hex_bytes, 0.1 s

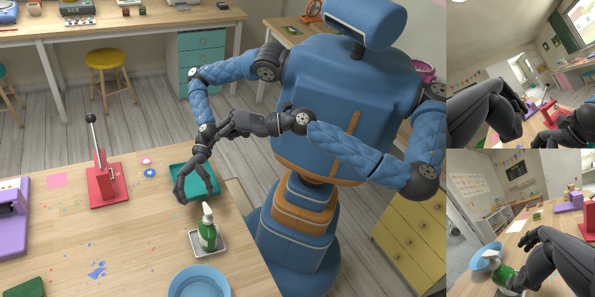R -33 795 649, 34 54 -77, -91 -1 -41, 66, tips 17 5 124, 27 88 125, 6 88 125, -16 88 121. L 34 587 704, -60 79 16, 80 60 5, 0, tips 24 -44 80, 24 -48 124, 6 -44 75, -13 -40 67. Camera 938, 4 67 74, 100 -6 0

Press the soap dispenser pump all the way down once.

83880679E8008008004EC800800800800800800800800800800800800800800800800800800FFF800800800800800800800800800800800800
